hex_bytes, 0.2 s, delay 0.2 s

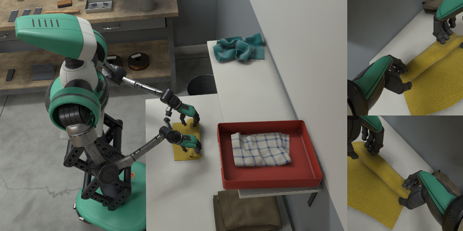R 6 1414 1038, 5 100 2, 97 -5 23, 32, tips 15 23 124, 21 71 125, 4 70 125, -12 71 121, -27 73 109. L 7 1413 1205, 5 100 -4, -99 5 11, 33, tips 15 -23 124, 21 -71 125, 4 -71 125, -12 -71 121, -27 -73 109. Base. Camera 2241, -4 74 67, 100 6 0

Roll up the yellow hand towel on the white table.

7DD88B79391F840808A908008008008008008008008008008008008008008008007E977A78F6E083880EA85800800800800800800800800800800800800800800800800800800
